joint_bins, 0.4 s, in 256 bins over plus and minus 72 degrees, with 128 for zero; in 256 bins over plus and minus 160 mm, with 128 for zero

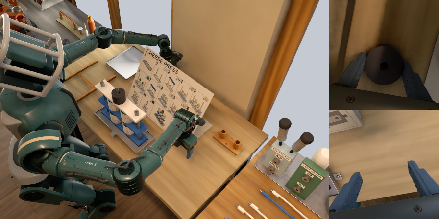R joints 103 37 -105 82 102 -85 13, 534 -211 129, -1 -1 -100, 50 -87 0, 75. L joints 85 35 -100 45 113 -67 -56, 638 306 19, 15 -28 -95, -87 -50 1, 58. Torso joints 312. Base. Camera 305 -825 1213, 16 60 -78, 97 -25 0

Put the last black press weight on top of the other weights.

128 128 128 128 128 128 128 175 141 143 126 149 126 121 136 111 129 128 128 128
